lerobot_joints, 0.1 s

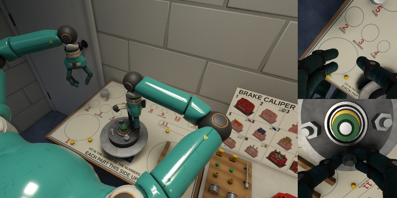R joints 118 54 -67 115 103 -97 46, 421 -67 133, -1 -1 -100, 74 67 -1, 18, tips 0 -17 146, 12 18 147, -12 19 147. L joints 125 83 -73 105 -69 101 1, 479 260 212, 0 0 -100, 62 -78 0, 27, tips 0 23 145, 12 -21 146, -12 -22 146. Torso joints 374. Base. Camera 19 -293 710, 68 28 -67, 42 -91 5
{"right_j1.pos": 117.8, "right_j2.pos": 54.2, "right_j3.pos": -66.6, "right_j4.pos": 114.7, "right_j5.pos": 102.6, "right_j6.pos": -96.8, "right_j7.pos": 46.0, "right_grip.pos": 14, "right_thumb_x.pos": 0.0, "right_thumb_y.pos": -16.7, "right_thumb_z.pos": 145.7, "right_index_x.pos": 11.5, "right_index_y.pos": 17.6, "right_index_z.pos": 146.9, "right_middle_x.pos": -11.5, "right_middle_y.pos": 19.3, "right_middle_z.pos": 146.7, "left_j1.pos": 125.0, "left_j2.pos": 83.0, "left_j3.pos": -72.7, "left_j4.pos": 105.1, "left_j5.pos": -69.3, "left_j6.pos": 101.0, "left_j7.pos": 1.2, "left_grip.pos": 22, "left_thumb_x.pos": 0.0, "left_thumb_y.pos": 22.7, "left_thumb_z.pos": 145.2, "left_index_x.pos": 11.5, "left_index_y.pos": -21.4, "left_index_z.pos": 146.2, "left_middle_x.pos": -11.5, "left_middle_y.pos": -21.8, "left_middle_z.pos": 146.2, "t1.pos": 373.8, "forward.pos": 0.0, "left.pos": 0.0, "turn_left.pos": 0.0}

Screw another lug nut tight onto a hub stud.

{"right_j1.pos": 115.6, "right_j2.pos": 53.4, "right_j3.pos": -63.9, "right_j4.pos": 114.5, "right_j5.pos": 101.5, "right_j6.pos": -99.0, "right_j7.pos": 16.7, "right_grip.pos": 11, "right_thumb_x.pos": 0.0, "right_thumb_y.pos": -15.7, "right_thumb_z.pos": 144.7, "right_index_x.pos": 11.5, "right_index_y.pos": 15.6, "right_index_z.pos": 145.9, "right_middle_x.pos": -11.5, "right_middle_y.pos": 17.3, "right_middle_z.pos": 145.7, "left_j1.pos": 125.0, "left_j2.pos": 83.0, "left_j3.pos": -72.7, "left_j4.pos": 105.1, "left_j5.pos": -69.3, "left_j6.pos": 101.0, "left_j7.pos": 1.2, "left_grip.pos": 21, "left_thumb_x.pos": 0.0, "left_thumb_y.pos": 22.6, "left_thumb_z.pos": 145.3, "left_index_x.pos": 11.5, "left_index_y.pos": -20.9, "left_index_z.pos": 146.0, "left_middle_x.pos": -11.5, "left_middle_y.pos": -21.1, "left_middle_z.pos": 146.6, "t1.pos": 373.7, "forward.pos": 0.0, "left.pos": 0.0, "turn_left.pos": 0.0}
